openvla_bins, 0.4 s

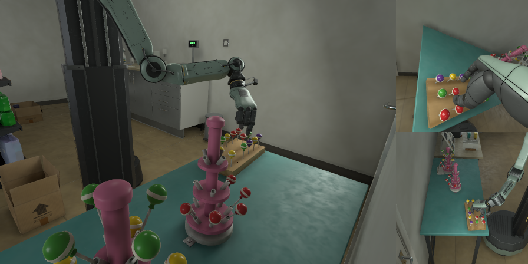R 193 -16 933, -3 94 35, 21 35 -92, 27, tips 19 24 149, 19 88 150, 8 52 89, -14 48 80. Base. Camera 418, 3 -94 -35

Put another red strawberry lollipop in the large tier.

127 147 135 128 128 127 35 128 133 128 129 122 128 128 128 128 128 128 128 128 128 128
